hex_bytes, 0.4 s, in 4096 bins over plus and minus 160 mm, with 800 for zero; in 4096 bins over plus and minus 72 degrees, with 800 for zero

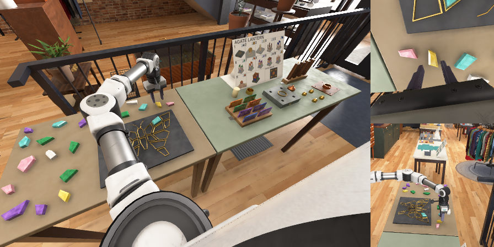R -159 528 635, 0 100 0, -84 0 -54, 42. Base. Camera 574, 0 76 65, 100 0 0

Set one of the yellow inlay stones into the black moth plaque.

7FE80B8408008008009D8800800800
